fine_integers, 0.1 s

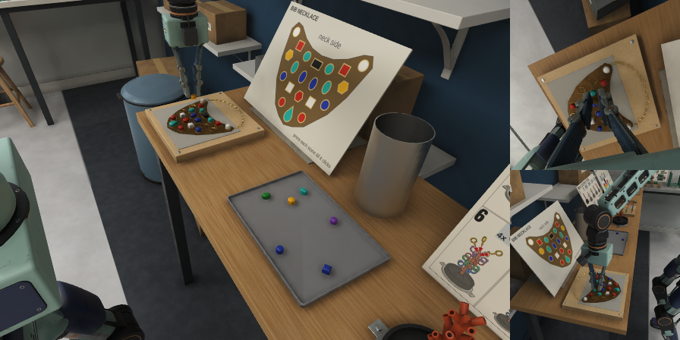R 492 395 91, -1 0 -100, 98 -19 -1, 13. Base. Camera 163 -380 489, 44 64 -63, 83 -56 2
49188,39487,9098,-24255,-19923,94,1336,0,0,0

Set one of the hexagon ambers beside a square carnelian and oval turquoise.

49508,41524,7798,-23365,-20964,96,3,7,7,1
